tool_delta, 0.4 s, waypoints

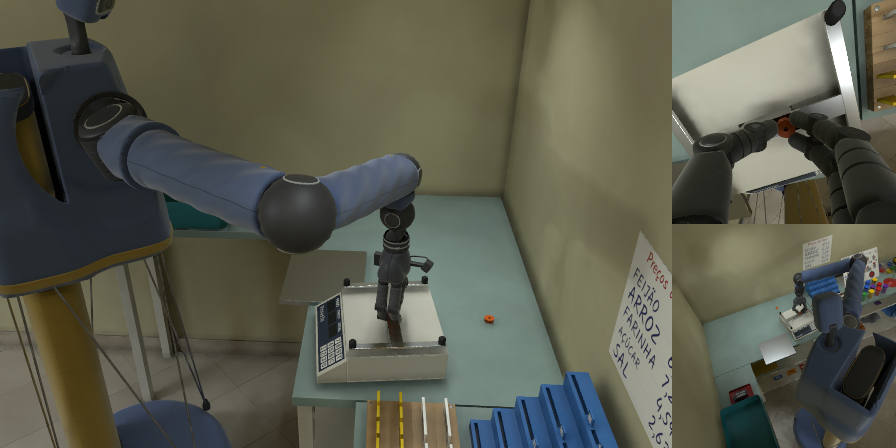R 128 918 1209, 0 100 0, -37 0 -93, 12, tips 0 -19 176, 15 16 177, -15 17 177. Base. Camera 1048, 0 49 87, 100 1 0

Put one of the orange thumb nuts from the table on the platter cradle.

R502501501500500592488t500510497i500494498m500493498 B500500500
